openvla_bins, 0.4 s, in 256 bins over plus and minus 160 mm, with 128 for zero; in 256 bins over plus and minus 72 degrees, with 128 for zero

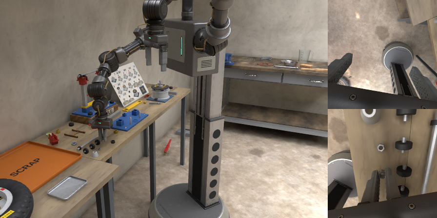R -340 168 1654, 0 94 34, -98 -7 20, 12. L -31 -172 1157, 0 94 35, -50 -30 81, 110. Base. Camera 785, 0 -94 -35

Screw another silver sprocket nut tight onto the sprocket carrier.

117 73 145 128 97 117 1 128 128 128 128 128 128 255 128 128 128
